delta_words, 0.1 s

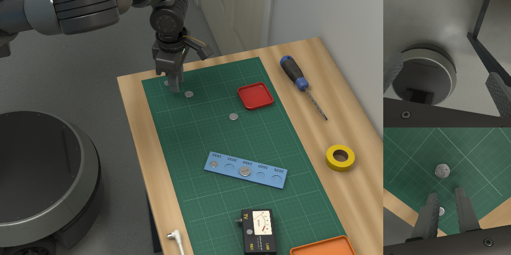R -48 1022 972, 4 100 -1, -30 0 -95, 22. L -92 989 1237, 0 100 0, 26 0 -96, 110. Camera 1054, -1 77 63, 100 1 0

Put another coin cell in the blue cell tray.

R left 17 up 1 away 20 tipleft 2 open 6 L right 0
